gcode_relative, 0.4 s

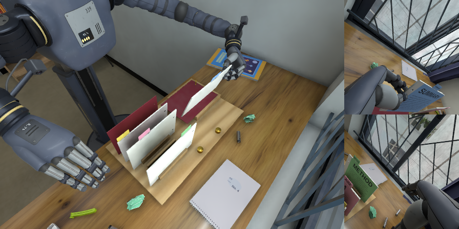R 460 -370 265, 18 1 -98, 98 8 18, 96, tips 15 -12 123, 21 106 124, 4 106 125, -13 107 122, -28 104 102. L 599 159 170, -26 -95 -14, -92 21 32, 0, tips 15 -40 124, 24 -52 125, 6 -53 125, -10 -43 55, -22 -42 51. Camera 714 -415 630, -33 53 -78, 87 50 -3

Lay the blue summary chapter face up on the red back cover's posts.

T2 G91 G1 X-21.4 Y13.4 Z-17.1 A6.9 B22.1 C1.7 S0.0
